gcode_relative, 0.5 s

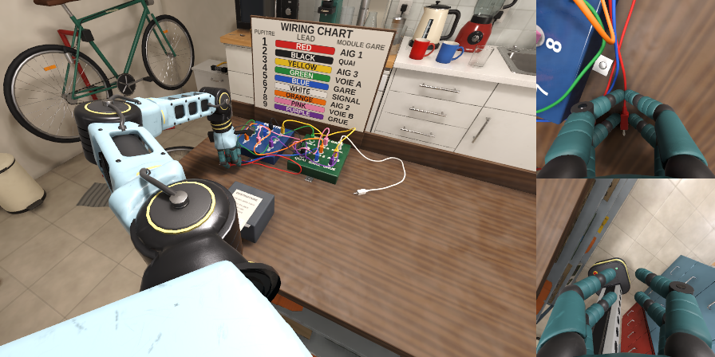R 396 -285 195, 0 0 -100, -23 -97 0, 25, tips 19 -20 131, 19 20 131, -19 20 131, -19 -20 131. L 229 692 17, 12 -5 -99, -42 -91 -1, 0, tips 19 4 131, 19 -8 132, -19 -14 131, -19 11 130. Base. Head 66 44. Camera 85 75 535, 29 66 -69, 92 -40 0

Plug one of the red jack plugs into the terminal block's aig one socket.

T1 G91 G1 X0.0 Y-0.2 Z0.0 A0.0 B0.0 C0.0 S24.5
T2 G91 G1 X-1.7 Y-3.0 Z-2.3 A2.0 B4.0 C-0.1 S0.0
T2 M100 (thumb) 0.0 -22.5 -14.7
T2 M100 (index) 0.0 30.9 -23.8
T2 M100 (middle) 0.0 32.0 -22.7
T2 M100 (ring) 0.0 -30.9 -21.6
